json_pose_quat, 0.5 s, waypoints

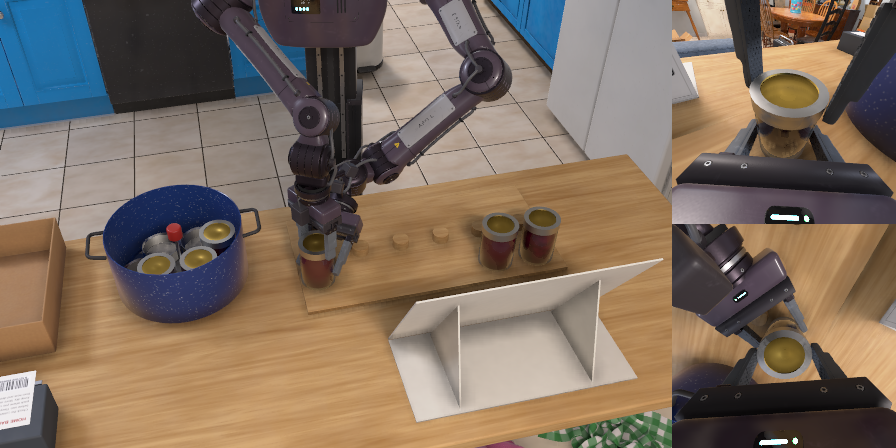R 575 11 114, 0 1 -100, 73 69 0, 75. L 570 12 48, 84 -30 -45, -33 -94 0, 71. Base. Camera 1666 139 1115, -75 -6 -66, -6 100 -3
{"right": {"position": [0.575, 0.011, 0.114], "rotation": [0.002, -0.395, -0.919, -0.002], "gripper": 0.075}, "left": {"position": [0.570, 0.012, 0.048], "rotation": [0.090, 0.839, -0.142, 0.518], "gripper": 0.071}, "base": [0.000, 0.000, 0.000]}

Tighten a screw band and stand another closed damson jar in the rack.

{"right": {"position": [0.574, 0.010, 0.114], "rotation": [0.002, -0.428, -0.904, 0.000], "gripper": 0.068}, "left": {"rotation": [0.090, 0.840, -0.141, 0.517], "gripper": 0.055}}
